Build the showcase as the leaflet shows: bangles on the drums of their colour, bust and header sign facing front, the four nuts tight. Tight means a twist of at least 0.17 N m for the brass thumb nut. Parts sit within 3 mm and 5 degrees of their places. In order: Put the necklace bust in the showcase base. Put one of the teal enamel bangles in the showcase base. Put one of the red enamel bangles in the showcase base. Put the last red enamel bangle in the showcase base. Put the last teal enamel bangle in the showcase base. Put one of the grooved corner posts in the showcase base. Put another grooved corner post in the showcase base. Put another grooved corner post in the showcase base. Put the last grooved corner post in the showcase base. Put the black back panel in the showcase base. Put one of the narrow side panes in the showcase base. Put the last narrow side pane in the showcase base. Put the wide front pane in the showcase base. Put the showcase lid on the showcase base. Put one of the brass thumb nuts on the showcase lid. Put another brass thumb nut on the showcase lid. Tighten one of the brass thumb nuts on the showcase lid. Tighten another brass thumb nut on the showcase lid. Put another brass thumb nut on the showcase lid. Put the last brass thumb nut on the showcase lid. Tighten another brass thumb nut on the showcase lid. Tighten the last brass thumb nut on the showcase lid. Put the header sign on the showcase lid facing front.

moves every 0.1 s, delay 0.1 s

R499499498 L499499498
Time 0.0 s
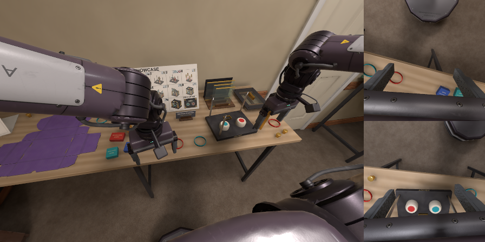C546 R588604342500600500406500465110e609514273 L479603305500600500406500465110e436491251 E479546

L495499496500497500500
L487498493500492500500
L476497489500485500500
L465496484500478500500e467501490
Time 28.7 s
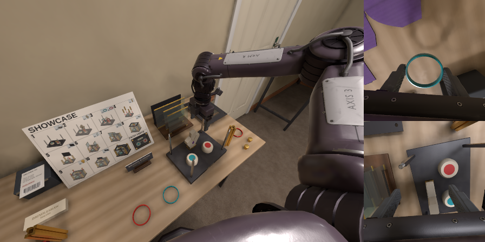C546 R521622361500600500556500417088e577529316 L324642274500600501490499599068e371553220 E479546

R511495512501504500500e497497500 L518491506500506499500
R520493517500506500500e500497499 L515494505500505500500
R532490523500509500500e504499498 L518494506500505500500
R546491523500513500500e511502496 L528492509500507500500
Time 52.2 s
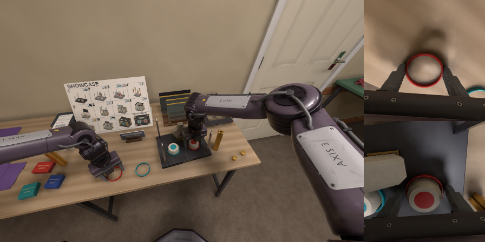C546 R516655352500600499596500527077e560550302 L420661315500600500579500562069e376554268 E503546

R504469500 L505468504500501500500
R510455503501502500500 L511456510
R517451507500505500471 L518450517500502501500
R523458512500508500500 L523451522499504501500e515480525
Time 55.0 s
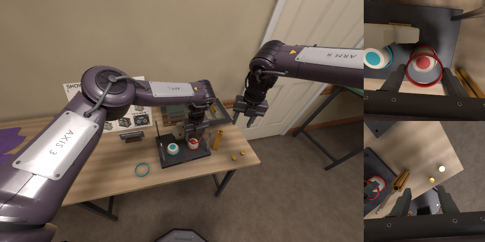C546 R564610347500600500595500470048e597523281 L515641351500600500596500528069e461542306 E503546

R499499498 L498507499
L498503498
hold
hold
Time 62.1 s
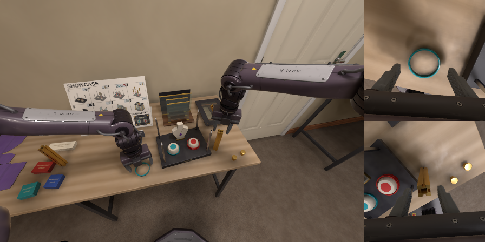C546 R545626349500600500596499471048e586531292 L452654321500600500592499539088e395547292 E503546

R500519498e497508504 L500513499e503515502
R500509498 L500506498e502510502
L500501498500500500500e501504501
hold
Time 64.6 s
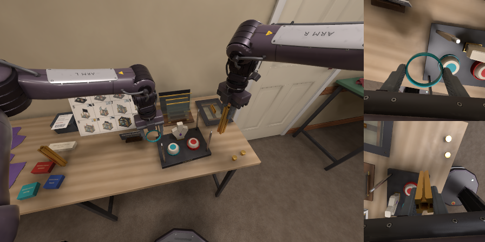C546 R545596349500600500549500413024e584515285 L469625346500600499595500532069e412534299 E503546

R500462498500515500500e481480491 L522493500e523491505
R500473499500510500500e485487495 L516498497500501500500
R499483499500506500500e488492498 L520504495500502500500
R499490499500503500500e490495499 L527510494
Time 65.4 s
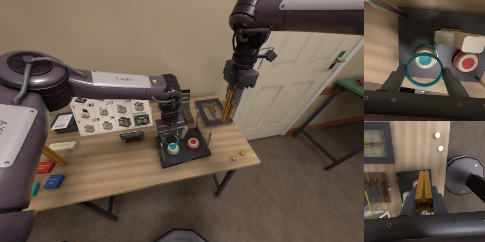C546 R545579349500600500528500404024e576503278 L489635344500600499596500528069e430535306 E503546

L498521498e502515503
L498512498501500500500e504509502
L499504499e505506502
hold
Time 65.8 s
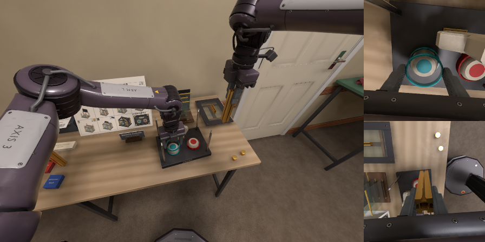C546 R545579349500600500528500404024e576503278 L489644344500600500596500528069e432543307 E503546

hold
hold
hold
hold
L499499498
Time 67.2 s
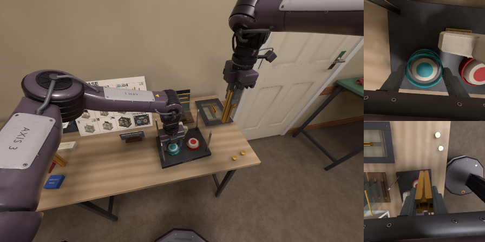C546 R545579349500600500528500404024e576503278 L488649344500600500596500528069e432545308 E503546

L500506499
hold
hold
hold
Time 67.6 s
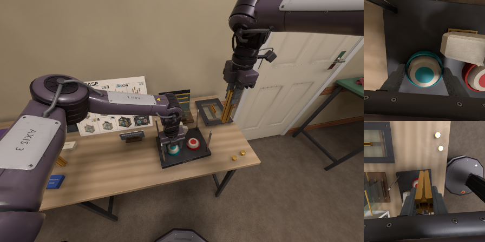C546 R545579349500600500528500404024e576503278 L488652344500600500596500528069e433548308 E503546

L499499499500500500510
L499499499500500500508
hold
L500499498
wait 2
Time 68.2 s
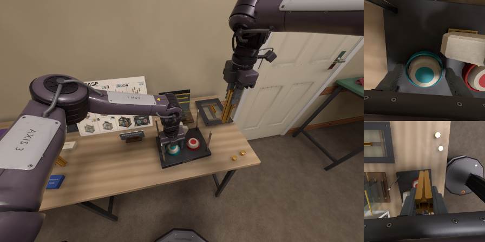C546 R545579349500600500528500404024e576503278 L488652344500600500596500528078e433548308 E503546

L500493499
L500482499
L500466498
L500452497
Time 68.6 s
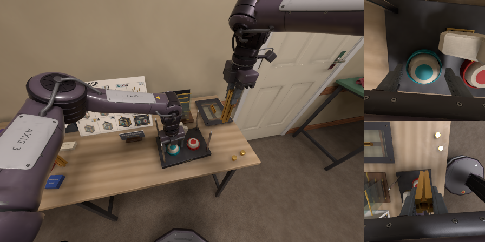C546 R545579349500600500528500404024e576503278 L489649343500600500596500528077e432546308 E503546

L503444494e498469493
L508442489e504464491
L514450483500499500471e508467491
L517464478500498500500e510475493
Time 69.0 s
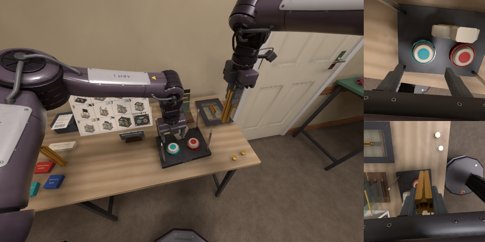C546 R545579349500600500528500404024e576503278 L491625341500600500596500528077e430532304 E503546

R494500495 L516479480e512483495
R482504490 L512490485e511489497
R474507486 L509496485499499500500e508494498
R471509484 L509497482
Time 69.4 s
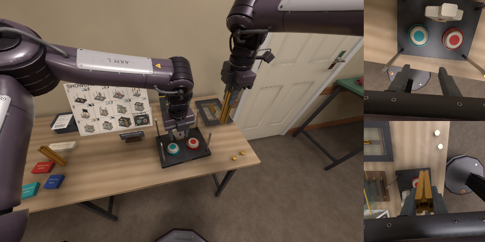C546 R542580347500600500528500404024e576503278 L497615334500600500595500530048e433523302 E503546

R476508486 L508496472500498500500
R485506491 L504494457500497500500
R493505495 L496492448500497500500e486490493
R498504497 L485492447500497500500e480483487
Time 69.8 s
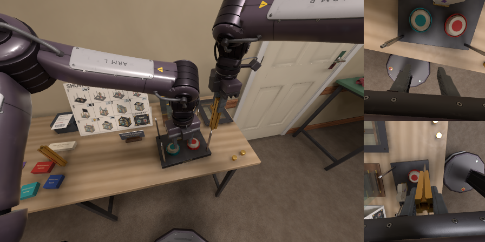C546 R532584342500600500528500404024e576504279 L500613321500600500594500533048e432521300 E503546

R500503498 L479493454500497500500e477488488
L480495465
L486497477499499500500
L491499487
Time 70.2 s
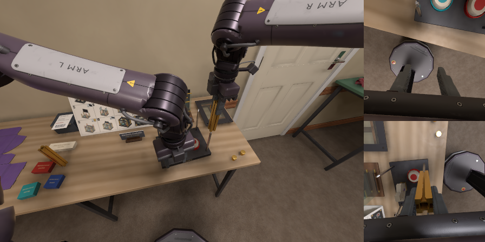C546 R532586342500600500528500404024e576505281 L493611302500600501593500536048e423516296 E503546

L496499493
hold
hold
hold
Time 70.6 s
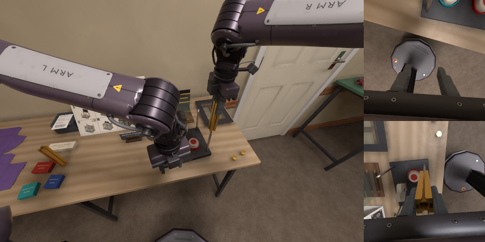C546 R532586342500600500528500404024e576505280 L491610298500600500593500537048e420517295 E503546

L499499499
R500503498
R500510498
R500515498
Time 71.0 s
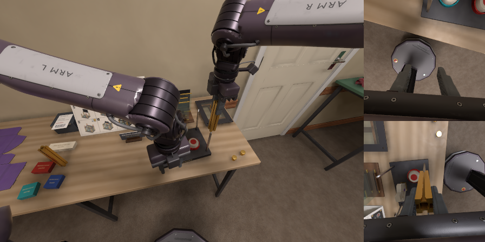C546 R532586342500600500528500404024e576505281 L491610299500600500593500537048e420517295 E503546

R500516498
R500519498
R500524499
R500534498500500499500
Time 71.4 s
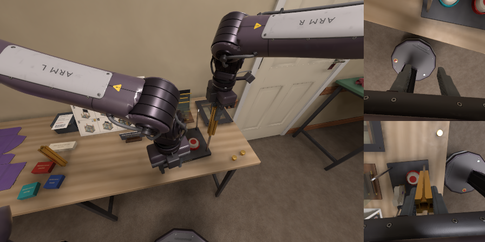C546 R532594342500600500528500404024e578509283 L491610299500600500593500537048e420517295 E503546

R500543499e499519514
R500548499e499522514
R500549498e498524515
R500542498e498522513
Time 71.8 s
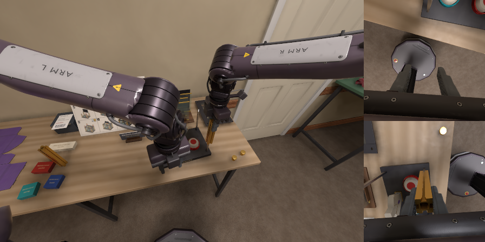C546 R532612342500600500528500404024e579517288 L491610299500600500593500537048e420516295 E503546

R500530498e497517510
R500519498
R500512499
R500506498e500509504
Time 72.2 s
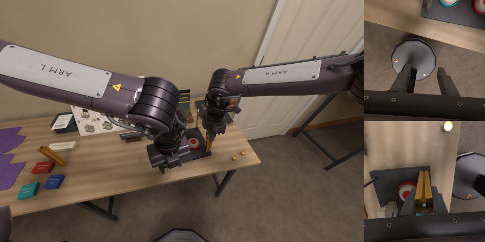C546 R532628342500600500528500404024e578525292 L491610298500600500593500537048e420516295 E503546

hold
R500499499
hold
hold
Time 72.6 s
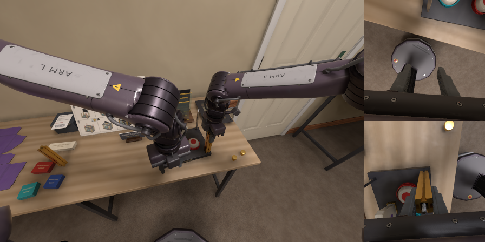C546 R532629342500600500528500404024e579526293 L491610298500600500593500537048e420516295 E503546

hold
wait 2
R501499499
hold
R500499499
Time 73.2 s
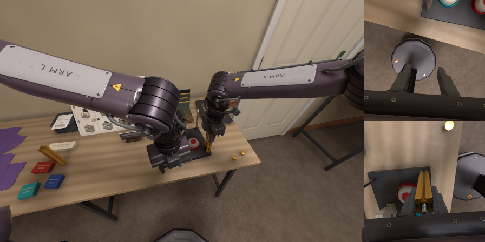C546 R532629342500600500528500404024e579526293 L491610299500600500593500537048e420516295 E503546

hold
R500499499500501500514
hold
R500499499501500500500
hold
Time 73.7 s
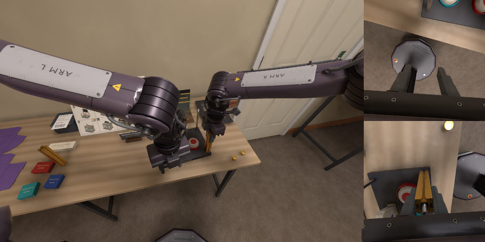C546 R532629342500600500528500404024e579526293 L491610299500600500593500537048e420516295 E503546

hold
hold
R500498499
R500487499
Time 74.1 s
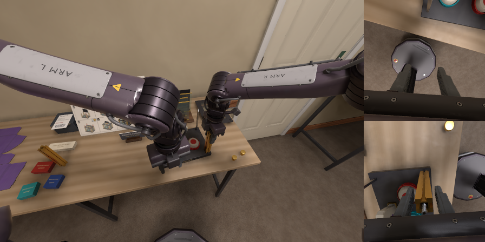C546 R532629342500600501528500404038e579526293 L491610299500600500593500537048e420516295 E503546

R500474499
R502459499500502500500
R506450499499505500510
R515454501500514500500e506481487
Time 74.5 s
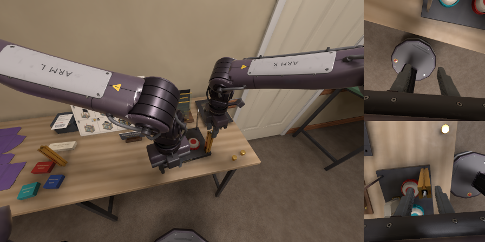C546 R533615342500600500525500403038e580521290 L491610298500600500593500537048e420516295 E503546

R527466503500525500500e511488488
R539477505500536500500
R547485507500542500500
R545489506499540500500e517504492
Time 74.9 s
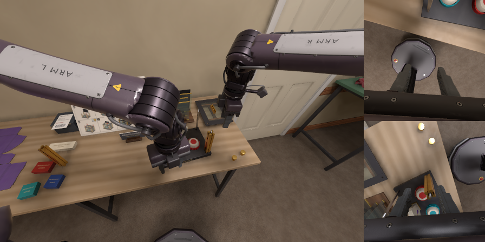C546 R546602345500600501483501402048e587516284 L491610299500600500593500537048e420517295 E503546

R538491504499534500500e509497492
R527492503500525500500e504495494
R518494502501518499500
R510497500500511499500
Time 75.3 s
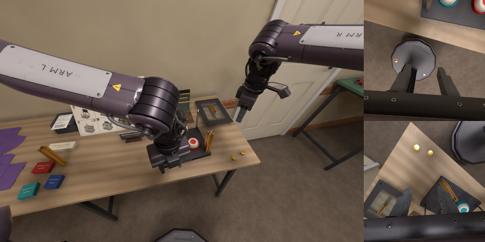C546 R561598347500600500440500420048e593515280 L490610299500600500593500537048e420516295 E503546

R505498500500506500500
R502499500
hold
hold
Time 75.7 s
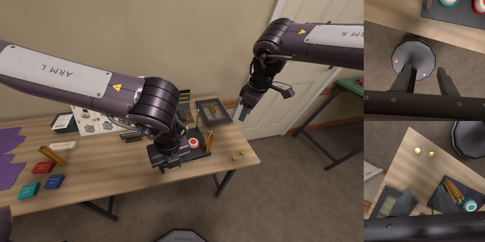C546 R564598347500600500433500425048e594516279 L490610299500600500593500537048e420516295 E503546

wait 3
R499499498
hold
hold
R499499499
hold
hold
B500504502
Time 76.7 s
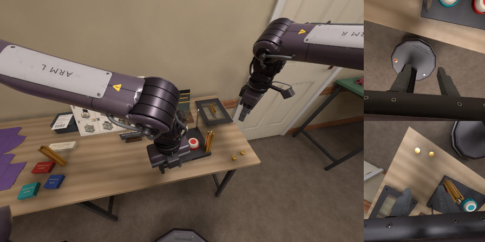C546 R563598347500600500434500425048e594515279 L491610299500600500593500537048e420516295 E503546

B501511506
B502519511
B502527516
B502535521
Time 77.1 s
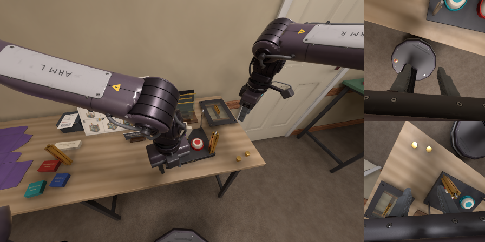C546 R562598347499600500434500425048e594515279 L490610299500600500593501537048e420517296 E503546

B503542524
B503547527
B503552531
B503557534
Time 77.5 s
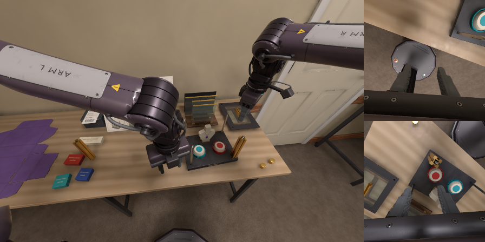C546 R563598347500600500434500425048e597515277 L490610299500600500593500537048e423517295 E503546

B503561536
B503564538
B503567539
B503568540
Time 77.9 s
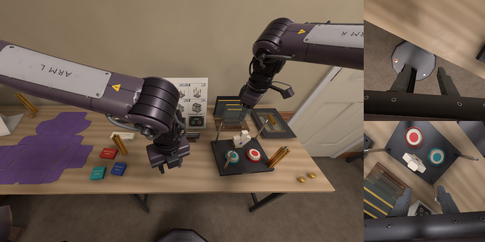C546 R563598347500600500434500425048e598515277 L490610298500600500593500537048e424516295 E503546

B503567540
B503567540
B503566538
B503563537
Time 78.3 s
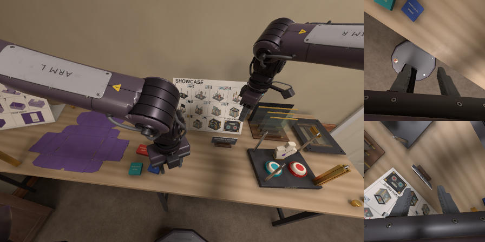C546 R563598347500600500434500425048e599515277 L491610298500600500593500537048e425516295 E503546

B503559535
B503555533
B503551530
B503545526
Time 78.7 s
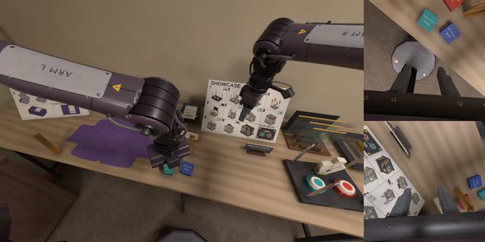C546 R564598347500600500434500425048e598515277 L491610298500600500593500537048e425516295 E503546

B503538522
B502531519
B502524515
B501516510
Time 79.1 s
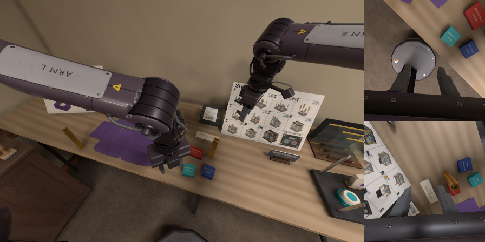C546 R564598347500600500434500425048e597515278 L491610298500600499593500537048e423516295 E503546

B501508505
B502504502
B505504503
B510509507
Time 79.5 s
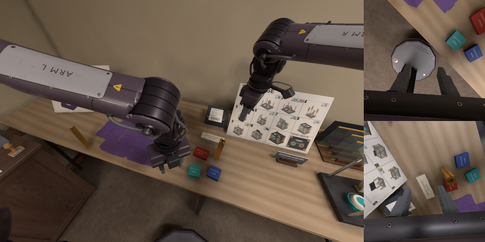C546 R564598347500600500434500425048e594516279 L491610299500600500593500537048e421516295 E503546

B517515513
B523521517
B527526521
B531530524
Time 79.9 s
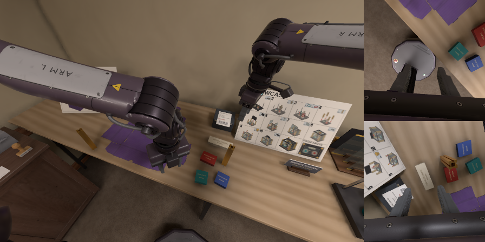C546 R563598348500600500434500425048e594516278 L490610299500600500593500537048e421517295 E503546

B535533527
B539536530
B542539532
B544542534
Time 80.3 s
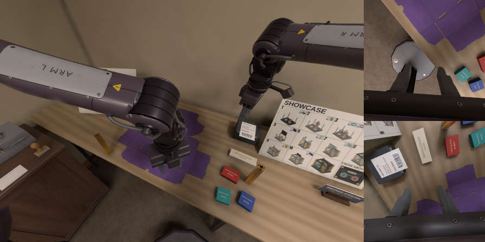C546 R563598347500600500434500425048e596516276 L490610299500600500593500537048e422517294 E503546

B546544536
B548546538
B549547538
B548547538
